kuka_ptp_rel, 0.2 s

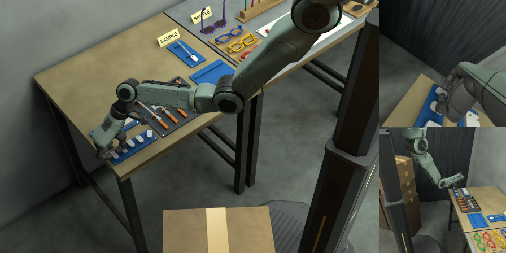R joints -23 25 63 29 -66 -57, 598 325 9, -1 -4 -100, 30 95 -4, 3, tips 23 40 128, 24 72 130, 8 52 85, -13 49 76. Torso joints 741. Base. Camera -288 944 1324, 43 -50 -75, -80 -60 -5

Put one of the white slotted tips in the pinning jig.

PTP_REL {A1 0.00, A2 0.02, A3 -0.05, A4 0.00, A5 0.02, A6 -0.01}
GRIP(0.6)
SET_thumb({thumb_x 0.0, thumb_y 1.0, thumb_z -0.1})
SET_index({index_x 0.2, index_y -0.9, index_z -0.2})
SET_middle({middle_x 0.0, middle_y 0.0, middle_z -2.6})
SET_ring({ring_x 0.0, ring_y 0.0, ring_z -1.3})
